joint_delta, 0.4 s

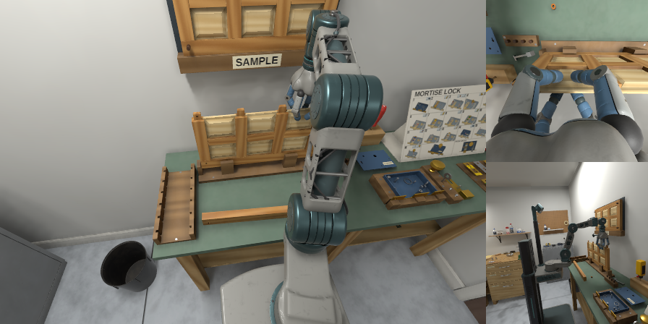R joints 16 -3 13 77 1 90 -60, 590 -137 220, 1 0 -100, 71 71 0, 25, tips 0 -23 156, 23 0 157, 0 21 157, -21 0 158. Torso joints 556. Base. Head -9 49. Camera 17 151 655, 65 -10 -75, -15 -99 0

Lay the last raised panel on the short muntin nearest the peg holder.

R500500500502499499501519t500492501i508500500m500510500r490500500 B500500500
